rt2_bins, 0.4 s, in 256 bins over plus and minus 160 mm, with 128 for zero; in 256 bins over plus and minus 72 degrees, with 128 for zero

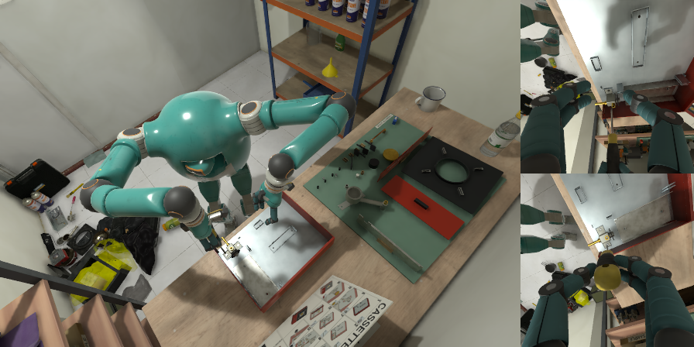R 498 31 214, 0 4 -100, 99 16 1, 23, tips 0 -22 145, 12 17 146, -12 20 146. L 428 192 142, 11 -35 -93, 96 27 1, 46, tips 0 32 145, 12 -31 147, -12 -31 146. Base. Camera 820 223 972, -56 -1 -83, 17 98 -13

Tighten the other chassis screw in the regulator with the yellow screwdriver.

0 128 127 123 128 127 128 240 128 128 128 128 128 128 128 128 128 128 128 128 128 128 128 163 128 128 128 128 128 128 128 128 128 128 128 128
